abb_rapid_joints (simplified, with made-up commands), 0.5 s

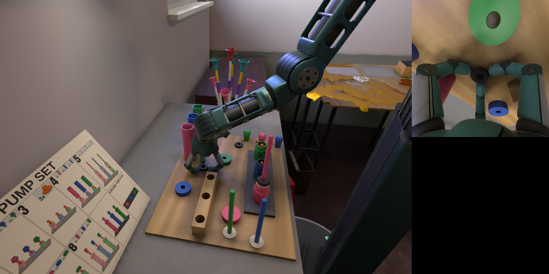R joints -41 20 49 -44 -75 -70, 424 192 9, 7 0 -100, -60 80 -4, 38, tips 0 -29 136, 23 13 136, -22 13 137. Torso joints 840. Base. Camera 99 685 549, 44 -70 -56, -85 -52 -2
MoveAbsJ [-41.1,19.8,48.7,-44.5,-74.8,-69.7], v10, fine, tool0;
g_MoveTo 37.5;
Set_thumb [0.0,-29.1,136.5];
Set_index [22.6,13.0,136.2];
Set_middle [-22.5,13.0,136.7];
Set_torso [839.8];
Set_base [0.0,0.0,0.0];

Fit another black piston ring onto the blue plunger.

MoveAbsJ [-41.1,19.9,48.4,-44.6,-74.7,-69.6], v10, fine, tool0;
g_MoveTo 16.2;
Set_thumb [0.0,-23.4,135.0];
Set_index [15.9,9.1,133.8];
Set_middle [-15.4,9.2,133.5];
Set_base [-0.1,0.0,0.0];
